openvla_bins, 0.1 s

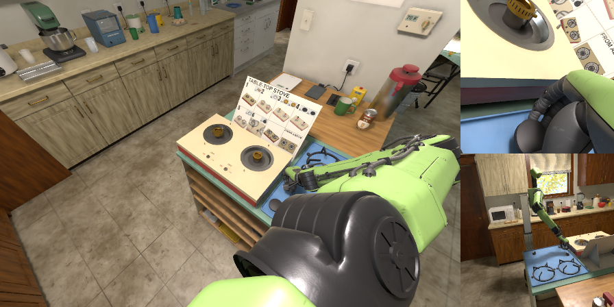R 260 140 837, 9 68 73, -9 -73 68, 37, tips 15 20 124, 25 72 125, 6 72 125, -10 42 56. Base. Head -45 50. Camera 1632, 0 -64 -77

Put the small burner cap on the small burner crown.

126 126 125 133 139 136 59 128 128 128 128 128 128 128 128 128 128 128 128 128 128 128 128 128
